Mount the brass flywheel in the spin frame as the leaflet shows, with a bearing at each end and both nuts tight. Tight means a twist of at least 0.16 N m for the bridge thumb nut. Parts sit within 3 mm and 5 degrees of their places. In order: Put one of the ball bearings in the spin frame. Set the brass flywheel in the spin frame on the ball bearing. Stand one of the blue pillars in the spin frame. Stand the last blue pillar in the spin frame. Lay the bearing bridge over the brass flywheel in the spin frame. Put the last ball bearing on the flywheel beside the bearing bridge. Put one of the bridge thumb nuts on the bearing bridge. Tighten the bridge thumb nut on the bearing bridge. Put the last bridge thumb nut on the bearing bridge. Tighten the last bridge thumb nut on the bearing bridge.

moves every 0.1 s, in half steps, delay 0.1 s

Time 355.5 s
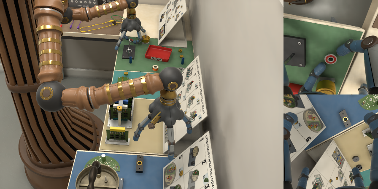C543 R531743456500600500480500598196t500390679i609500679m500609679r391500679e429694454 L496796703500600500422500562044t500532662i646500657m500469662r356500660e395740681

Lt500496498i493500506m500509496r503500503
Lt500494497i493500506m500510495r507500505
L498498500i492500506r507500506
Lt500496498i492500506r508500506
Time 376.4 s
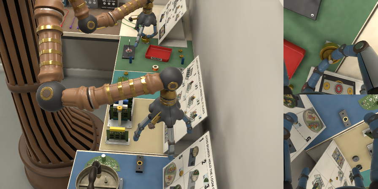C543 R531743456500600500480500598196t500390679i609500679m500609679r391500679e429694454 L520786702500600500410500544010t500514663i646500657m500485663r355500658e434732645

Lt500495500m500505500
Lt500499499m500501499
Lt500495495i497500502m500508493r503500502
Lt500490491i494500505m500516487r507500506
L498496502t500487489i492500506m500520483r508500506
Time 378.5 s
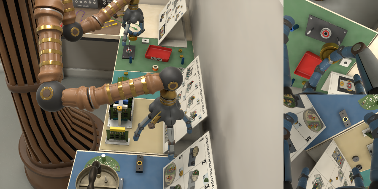C543 R531743456500600500480500598196t500390679i609500679m500609679r391500679e429694454 L498767675501600500410501544004t500511662i615500677m500488663r385500677e418728615

L480552480e502462436
L492538495e514472459
L498518504e512486481
L498502502
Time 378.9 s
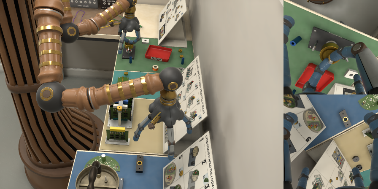C543 R531743456500600500480500598196t500390679i609500679m500609679r391500679e429694454 L493778670500600500410500544004t500511662i615500677m500488663r385500677e417720601

hold
hold
L498496500
hold
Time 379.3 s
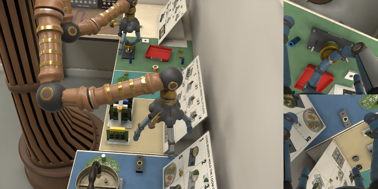C543 R531743456500600500480500598196t500390679i609500679m500609679r391500679e429694454 L493779670500600500410500544004t500511662i615500677m500488663r385500677e417719600

L498502502e505494494
L498508502e509488487
L498510502e512484483
L498510500e512484483
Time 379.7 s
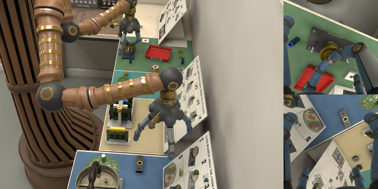C543 R531743456500600500480500598196t500390679i609500679m500609679r391500679e429694454 L493780670500600500410500544004t500511662i615500677m500488663r385500677e419717598

L498508500e507490489
L498508500e503496494
L498506502
hold
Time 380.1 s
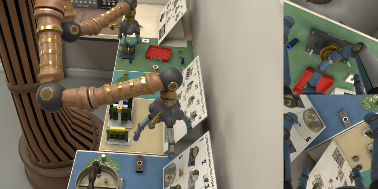C543 R531743456500600500480500598196t500390679i609500679m500609679r391500679e429694454 L493783670500600500410500544004t500511662i615500677m500488663r385500677e420716597

hold
L498500502t500489491m500518486
Lt500495496m500509494
Lt500501500m500500501
Lt500501500m500499500
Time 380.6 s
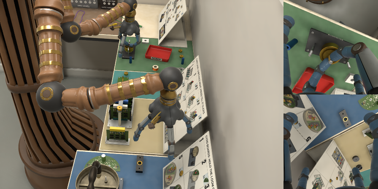C543 R531743456500600500480500598196t500390679i609500679m500609679r391500679e429694454 L493783670500600500410500544006t500513663i615500677m500487663r385500677e420716597

Lt500501500m500498500
Lt500502499m500498499
Lt500504499i502500499m500496499r498500499
Lt500507500i514500493m500493500r485500492
Lt500505500i517500491m500495500r479500489
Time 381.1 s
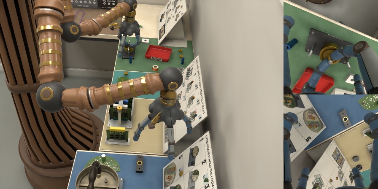C543 R531743456500600500480500598196t500390679i609500679m500609679r391500679e429694454 L493783670500600500410500544015t500517662i619500675m500483662r382500676e420716597

Li521500488r482500490
Lt500501500i515500490m500499500r484500489
L498484500t500505500i513500490m500495500r493500494
L498464500i508500493
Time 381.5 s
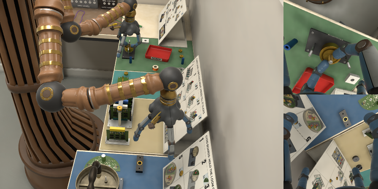C543 R531743456500600500480500598196t500390679i609500679m500609679r391500679e429694454 L493782670500600500410500544022t500521662i640500662m500479662r361500663e420716597

L500452480r494500495
L504448454i503500498r495500495
L506462430
L508482414
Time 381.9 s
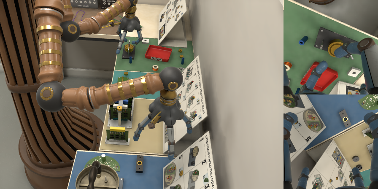C543 R531743456500600500480500598196t500390679i609500679m500609679r391500679e429694454 L495772660500600500410500544030t500525662i646500657m500475662r355500658e418712591

L506506412e479452444
L507522422e489444441
L505530446e491464465
L502532474
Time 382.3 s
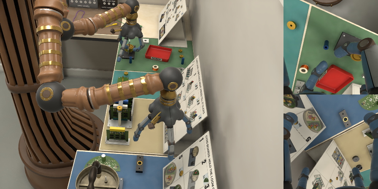C543 R531743456500600500480500598196t500390679i609500679m500609679r391500679e429694454 L496775645500600500410500544030t500525662i646500658m500475663r355500657e415704582

L499522494
hold
hold
L498498500
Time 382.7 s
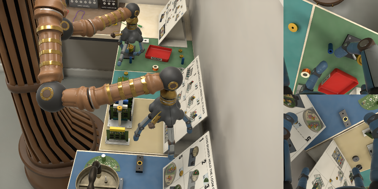C543 R531743456500600500480500598196t500390679i609500679m500609679r391500679e429694454 L497779643500600500410500544030t500525662i646500658m500475663r355500657e413703581

hold
hold
L498518502
L496534502
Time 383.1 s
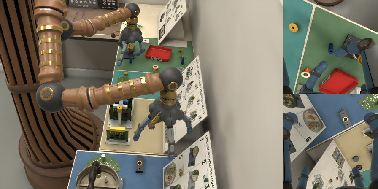C543 R531743456500600500480500598196t500390679i609500679m500609679r391500679e429694454 L497780643500600500410500544030t500525662i646500658m500475663r354500657e413704581

L496538502498498498500
L498534502
L498526500500500500500
L498518502
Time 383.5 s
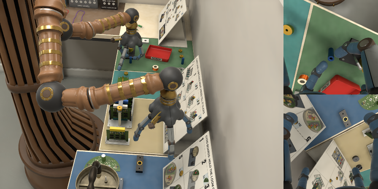C543 R531743456500600500480500598196t500390679i609500679m500609679r391500679e429694454 L497788642500600500410500544030t500525662i646500658m500475663r354500657e412706583

L498510502
L498502502
hold
Lt500498500m500502500
Lt500496500m500505500
Lt500496500
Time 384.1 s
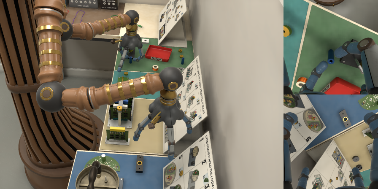C543 R531743456500600500480500598196t500390679i609500679m500609679r391500679e429694454 L497789643500600500410500544028t500524662i646500658m500476663r354500657e412706583

Lt500496500m500505500
Lt500496500m500505500
Lt500496500m500505500
Lt500496500m500505500
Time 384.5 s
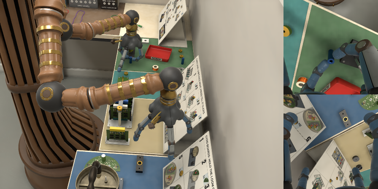C543 R531743456500600500480500598196t500390679i609500679m500609679r391500679e429694454 L497789643500600500410500544017t500519662i646500658m500482663r354500657e412706583

Lt500496500m500505500
Lt500499499m500502498
Lt500497497i497500502m500506495r502500502
Lt500494494i493500506m500510491r505500505
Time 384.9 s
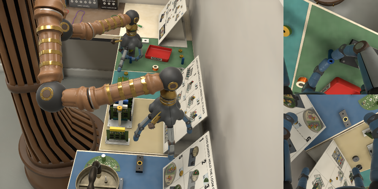C543 R531743456500600500480500598196t500390679i609500679m500609679r391500679e429694454 L497789643500600500410500544013t500517663i646500658m500484663r355500657e412706583

Li492500506m500511492r508500506
L498496502t500493496i492500506r508500506
L498476502i492500506r508500506
L498452502i492500505m501509494r508500505
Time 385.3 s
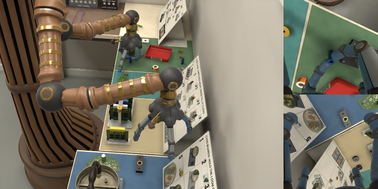C543 R531743456500600500480500598196t500390679i609500679m500609679r391500679e429694454 L497789643500600500410500544010t500516661i638500664m499486661r362500663e412706583

L495430510t500494496i492500505r508500505
L492418523i492500505r508500505e522478484
L486432549i492500505r508500505e544464478
L482456567i492500505r507500504e551478493
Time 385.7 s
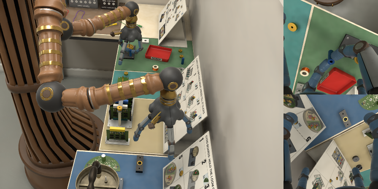C543 R531743456500600500480500598196t500390679i609500679m500609679r391500679e429694454 L496775645501600500410500544010t500515662i629500670m499486662r371500669e414703580

L485482561i491500504m502510494r507500504e535500509
L488498545i493500503r507500504
L492502523i494500502r506500503
L495500508m501510493r506500503
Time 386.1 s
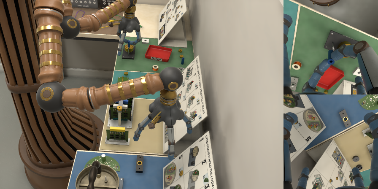C543 R532743456500600500480500598196t500390679i609500679m500609679r391500679e429694454 L493770658500600500410500544010t500515662i618500676m500486662r380500675e422702582

hold
hold
L498506500
L500514500
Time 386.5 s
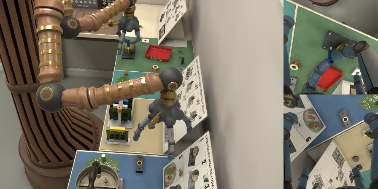C543 R531743456500600500480500598196t500390679i609500679m500609679r391500679e429694454 L493770658500600500410500544010t500515662i615500676m500486662r385500677e422702582

L498518502
L498522502
L498534502
L498546502
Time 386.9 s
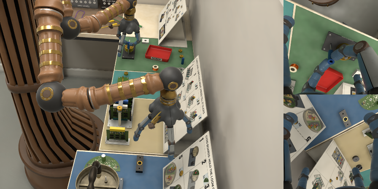C543 R531743456500600500480500598196t500390679i609500679m500609679r391500679e429694454 L493775657500600500410500544010t500515662i615500676m500486662r385500677e421703583

L498548502
L498546502
L498534500
L498520502
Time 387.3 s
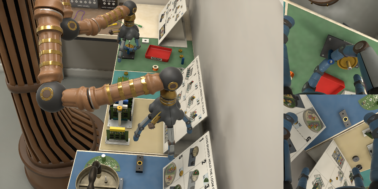C543 R531743456500600500480500598196t500390679i609500679m500609679r391500679e429694454 L493786658500600500410500544010t500515662i615500677m500486662r385500677e420706585

hold
hold
hold
Lt500496497m501507495
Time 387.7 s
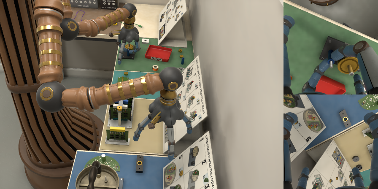C543 R531743456500600500480500598196t500390679i609500679m500609679r391500679e429694454 L493787658500600500410500544010t500515662i615500677m499486662r385500677e419706585

Lt500498499m500503498
Lt500501500m500499500
Lt500501500m500499500
Lt500502500m500498500
Lt500503500m500498500
Lt500506500i509500496m500494500r491500496
Li519500490r481500489
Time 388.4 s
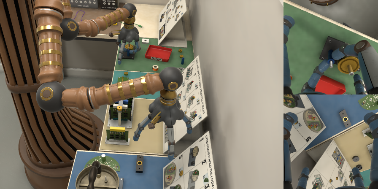C543 R531743456500600500480500598196t500390679i609500679m500609679r391500679e429694454 L493787658500600500410500544015t500518662i615500677m499483662r385500677e419706585

Li518500490m501495500r480500488
Lt500501501i516500490r481500488
L498496500i513500491r486500490
L498478500i510500492r491500493
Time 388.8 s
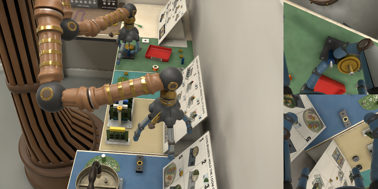C543 R531743456500600500480500598196t500390679i609500679m500609679r391500679e429694454 L493787658500600500410500544026t500523663i636500665m500478662r361500663e419706585

L500454500t500503500i507500494m500497500r496500496
L516438499498496498500t500504500m500495501r495500496e523478486
L539434495498490496500t500504500e541470486
L565456492497482492500e553470491
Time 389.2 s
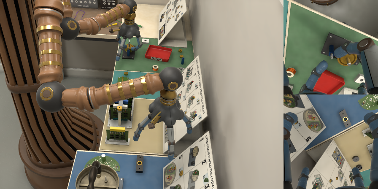C543 R531743456500600500480500598196t500390679i609500679m500609679r391500679e429694454 L496777657502600499409502542032t500526663i645500658m500474663r357500660e424702582

L587482488495476490500i501500499m500499500r499500499e560470497
L596496486495474488500e560472503
L596502486497474488500e552472503
L596506486497474486500e548474504
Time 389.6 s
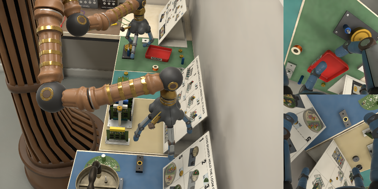C543 R532743456500600500480500598196t500390679i609500679m500609679r391500679e429694454 L515773654509600497404509525035t500527663i646500657m500473663r354500658e437695583

L596504484497474486500e546474504
L596504484499472486500e542476506
L596506484499472484500e537478507
L596506484499474484500e537480509
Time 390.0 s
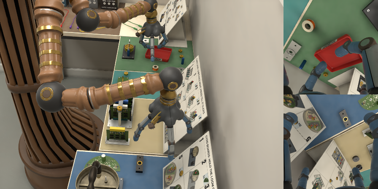C543 R531743456500600500480500598196t500390679i609500679m500609679r391500679e429694454 L537774651518598499402518504035t500527663i646500657m500473663r354500658e448690585

L596506484501474484500e537482511
L596504482501474484500e537482513
L596504482501474484500e537484517
L592506484503476486500e536488521
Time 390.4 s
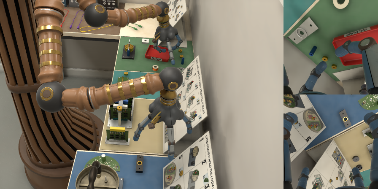C543 R531743456500600500480500598196t500390679i609500679m500609679r391500679e429694454 L560775648527596504405527485035t500527663i646500657m500473663r354500658e457685589

L584504485503478486500e536490521
L563502488501482488500
L543500492501488490500
L518500496
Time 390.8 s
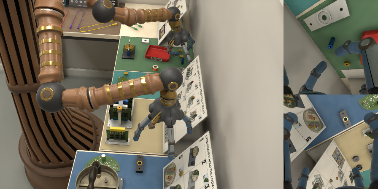C543 R532743456500600500480500598196t500390679i609500679m500609679r391500679e429694454 L575776646532594510410534472035t500527663i646500657m500473663r354500658e463683592

L502500498
L498500500500500498500
hold
hold
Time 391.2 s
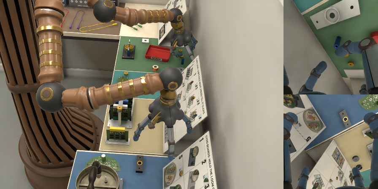C543 R531743456500600500480500598196t500390679i609500679m500609679r391500679e429694454 L578776645534593512412536470035t500527663i646500657m500473663r354500658e464684593

hold
Le493522511
Le484544521
Le480552526
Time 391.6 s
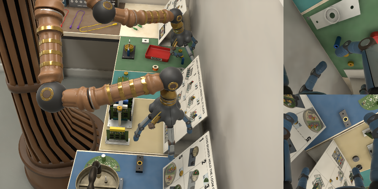C543 R532743456500600500480500598196t500390679i609500679m500609679r391500679e429694454 L578777645534593512412536470035t500527663i646500657m500473663r354500658e463686593

Le481552530
Le483550535
Le485548537
Le486546539
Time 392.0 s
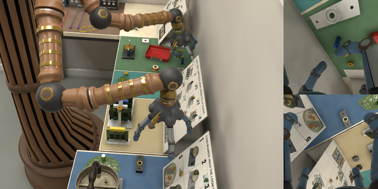C543 R531743456500600500480500598196t500390679i609500679m500609679r391500679e429694454 L578776645534593512412536470035t500527663i646500657m500473663r354500658e458697599

Le488544541
Le490540541
Le490536541
Le492534543
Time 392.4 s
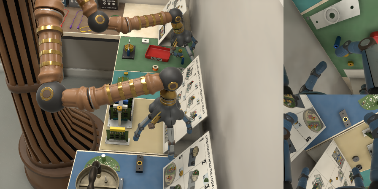C543 R531743456500600500480500598196t500390679i609500679m500609679r391500679e429694454 L578776645534593512412536470035t500527663i646500657m500473663r354500658e453709610

Le494532544
Le496528544
Le498526544
Le498522542
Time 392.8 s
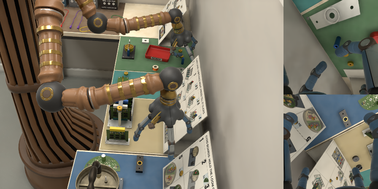C543 R531743456500600500480500598196t500390679i609500679m500609679r391500679e429694454 L578776645534593512412536470035t500527663i646500657m500473663r354500658e451716619

Le500520542
Le502518542
Le502516540
Le503512538
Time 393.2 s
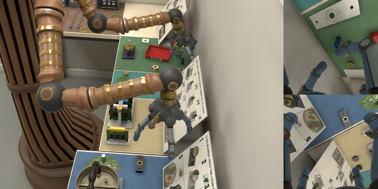C543 R531743456500600500480500598196t500390679i609500679m500609679r391500679e429694454 L578777645534593512412536470035t500527663i646500657m500473663r354500658e450720629

Le505510539
Le505510537
Le505508535
Le507506535
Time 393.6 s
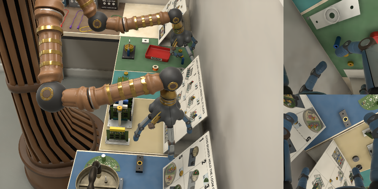C543 R531743456500600500480500598196t500390679i609500679m500609679r391500679e429694454 L578776645534593512412536470035t500527663i646500657m500473663r354500658e450723637

Le507504535
Le507504533
Le507504533
Le509502533
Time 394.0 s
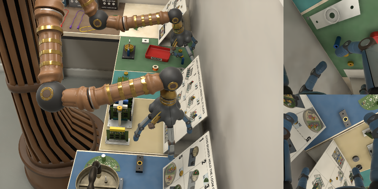C543 R531743456500600500480500598196t500390679i609500679m500609679r391500679e429694454 L578777645534593512412536470035t500527663i646500657m500473663r354500658e451725644

Le509500531
Le508500527
hold
hold
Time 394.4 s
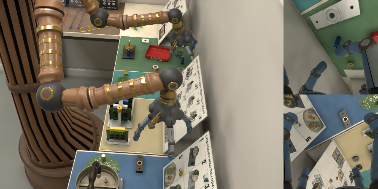C543 R531743456500600500480500598196t500390679i609500679m500609679r391500679e429694454 L578777645534593512412536470035t500527663i646500657m500473663r354500658e451725649

L496502500
L492520499498502502500
L490538499498504502500
L492546501
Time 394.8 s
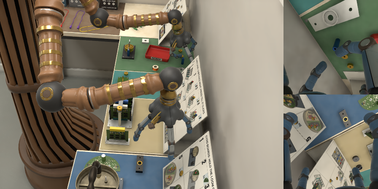C543 R531743456500600500480500598196t500390679i609500679m500609679r391500679e429694454 L577781645534594511411535471035t500527663i646500657m500473663r354500658e450726650

L494546501
L496534502
L498522502
hold
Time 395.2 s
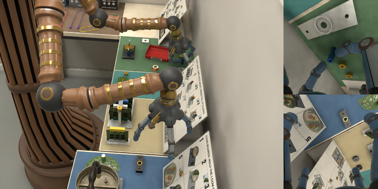C543 R531743456500600500480500598196t500390679i609500679m500609679r391500679e429694454 L577789645534594510411535471035t500527663i646500657m500473663r354500658e450726651

L498502502
Lt500497500m500503500
Lt500495500m500505500
Lt500495500m500505500
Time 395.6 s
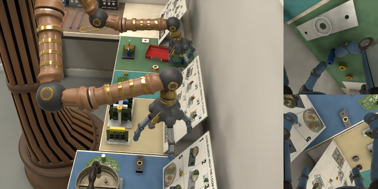C543 R531743456500600500480500598196t500390679i609500679m500609679r391500679e429694454 L577790645534594510411535471033t500526663i646500657m500474663r354500658e449726651

Lt500495500m500505500
Lt500495500m500505500
Lt500495500m500505500
Lt500495500m500506500
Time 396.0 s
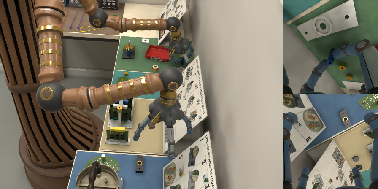C543 R531743456500600500480500598196t500390679i609500679m500609679r391500679e429694454 L577790645534594510411535471019t500518663i646500657m500480663r354500658e449726651

Lt500495500m500506500
Lt500499500m500506500
Lt500496497i498500502m500506495r502500502
Lt500492493i494500505m500513489r506500505
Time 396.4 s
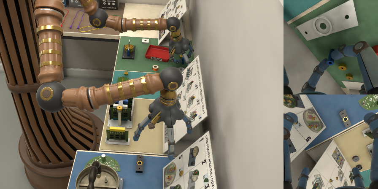C543 R531743456500600500480500598196t500390679i609500679m500609679r391500679e429694454 L577790645534594510411535471012t500516664i646500657m500485664r354500658e449726651

Lt500488489i492500506m500517484r507500506
Li492500506m500515488r508500506
Lt500488491i492500506r508500506
Li492500505m500515490r508500506
